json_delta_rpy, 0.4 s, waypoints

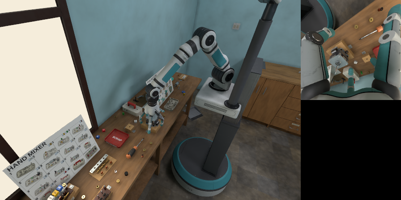R 369 446 183, 1 -1 -100, 100 8 1, 125, tips 0 -73 147, 110 -36 132, 41 57 147, -41 56 147, -113 -37 129. Base. Camera -25 1137 958, 41 -69 -60, -86 -52 2

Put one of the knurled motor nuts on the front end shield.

{"arm": {"position": {"x": -27.4, "y": 47.1, "z": -65.4}, "rotation": {"roll": 0.5, "pitch": 0.4, "yaw": 3.6}, "grip": 0.61, "thumb": {"thumb_x": 0.0, "thumb_y": 11.7, "thumb_z": 0.2}, "index": {"index_x": 2.8, "index_y": -0.9, "index_z": -2.8}, "middle": {"middle_x": -10.5, "middle_y": -14.0, "middle_z": 0.2}, "ring": {"ring_x": 10.0, "ring_y": -14.0, "ring_z": 0.2}, "little": {"little_x": 0.2, "little_y": 0.3, "little_z": -0.4}}, "base": {"forward": -0.1, "left": -0.2, "turn_left": 0.0}}
